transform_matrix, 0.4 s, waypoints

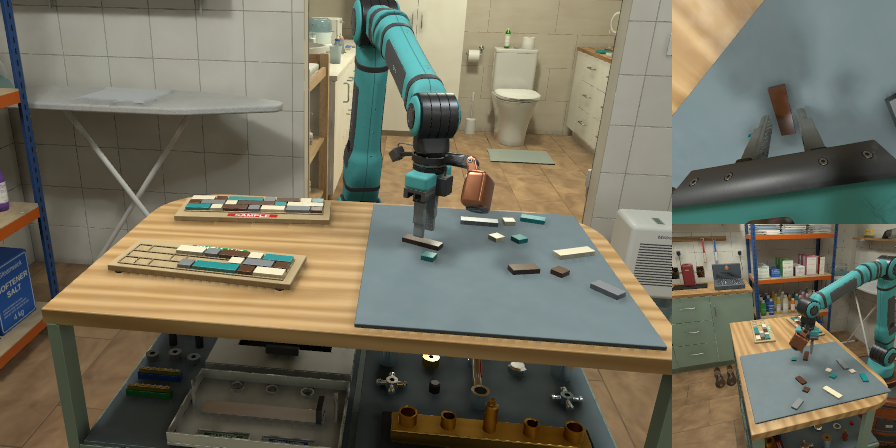R 718 -71 44, 0 0 -100, -65 76 0, 36. Camera 1755 -537 492, -90 25 -37, 26 97 2
matrix: -0.759 -0.652 -0.003 0.718 -0.652 0.759 -0.004 -0.071 0.005 -0.001 -1.000 0.044; gripper: 0.036

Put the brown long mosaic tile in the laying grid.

matrix: -0.759 -0.652 -0.003 0.718 -0.652 0.759 -0.004 -0.073 0.005 -0.001 -1.000 0.027
